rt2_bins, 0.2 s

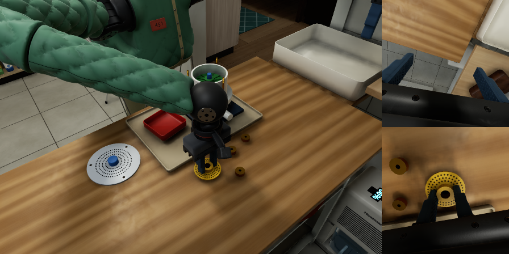R 735 -337 27, 0 0 -100, -10 -100 0, 29. L 886 55 322, 0 0 -100, 0 100 0, 110. Camera 1071 -658 604, -56 46 -69, 67 75 -5

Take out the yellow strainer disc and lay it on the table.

0 128 128 122 128 128 128 208 128 128 128 128 128 128 0
